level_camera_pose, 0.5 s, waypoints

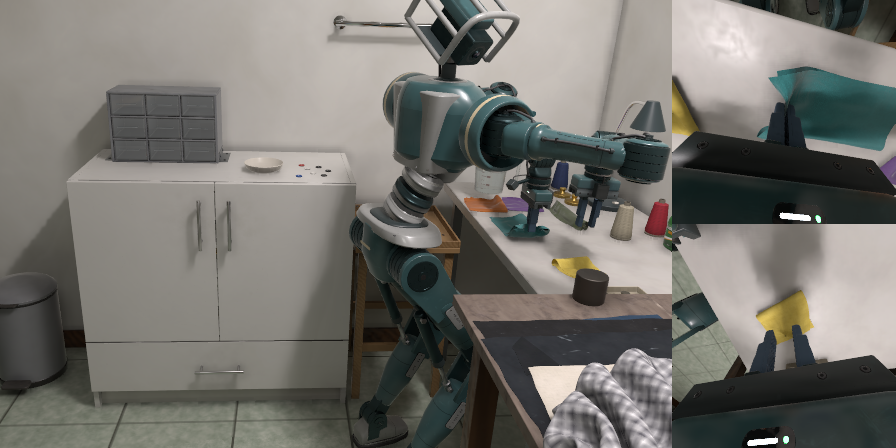R 671 532 1506, -6 100 -1, 100 6 7, 24. L 589 611 1669, 0 100 -1, -7 1 100, 2. Base. Camera 1416, 1 35 94, 100 -4 0
R668633626494600499600506507024 L647653667500600499493501600002 B500500500

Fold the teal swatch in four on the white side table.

L647645673500600494493506600000
